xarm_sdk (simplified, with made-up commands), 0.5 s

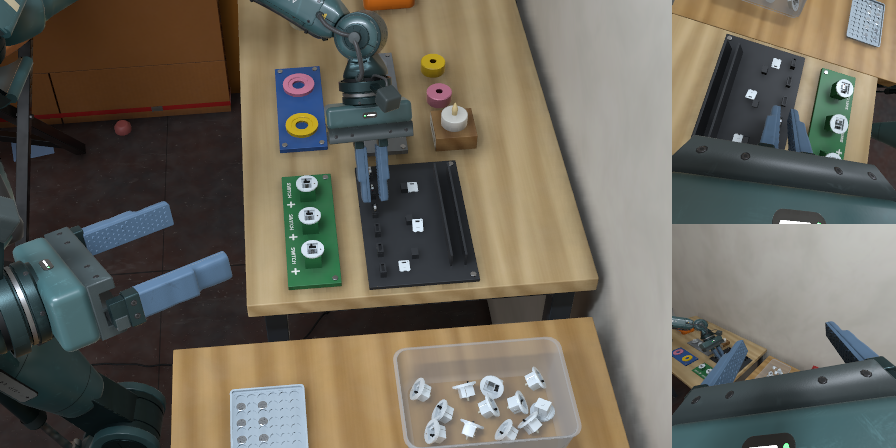R 401 -185 1280, 81 58 -7, 56 -74 37, 110. L 520 280 854, 12 -57 -82, -98 -21 0, 12. Base. Camera 592 -748 1946, -8 66 -75, 100 9 -3
right.set_servo_cartesian([401.4, -185.1, 1280.3, 100.6, -67.7, 116.0])
right.set_gripper_position(850)
left.set_servo_cartesian([520.0, 279.9, 854.5, 179.9, -35.4, -77.8])
left.set_gripper_position(93)
base.move(0.0, 0.0, 0.0)

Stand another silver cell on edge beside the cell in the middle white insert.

right.set_servo_cartesian([401.3, -185.0, 1280.4, 100.6, -67.7, 116.1])
left.set_servo_cartesian([521.4, 280.7, 847.0, 179.7, -35.3, -80.0])
base.move(-0.2, 0.2, 0.0)
